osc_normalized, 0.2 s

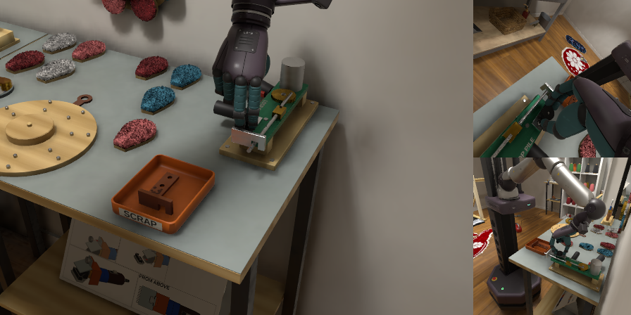R 597 -80 78, 0 1 -100, -89 -45 -1, 24, tips 16 25 125, 24 64 125, 6 64 125, -10 42 56, -22 42 51. Base. Camera 24 -483 519, 64 48 -60, 62 -79 4

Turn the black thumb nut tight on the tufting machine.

[0.002, 0.001, 0.004, -0.005, -0.009, 0.639, 0.35, -0.002, -0.009, -0.002, 0.000, 0.011, 0.000, 0.000, 0.007, 0.000, 0.002, -0.007, 0.024, -0.002, -0.006, 0.019, 0.000, 0.000, 0.000]
